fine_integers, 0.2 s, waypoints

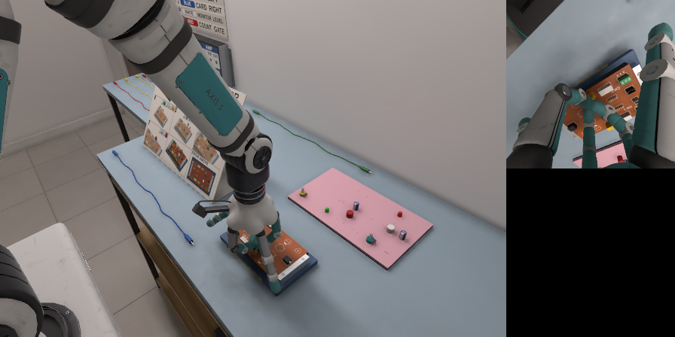R 449 54 847, -2 1 -100, 100 1 -2, 0, tips 0 -7 133, 109 -35 133, 5 4 134, -7 5 133, -108 -35 134. Base. Camera 195 -317 1403, 47 64 -61, 77 -63 -7
44914,5444,84700,-21977,-22122,61,0,0,-655,13325,10895,-3535,13273,491,352,13387,-709,480,13336,-10797,-3501,13370,0,0,0

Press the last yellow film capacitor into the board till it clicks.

44597,5385,83557,-21927,-22069,175,0,0,-343,13104,10695,-3535,13373,191,252,13387,-390,411,13173,-10897,-3501,13270,-4,-7,0
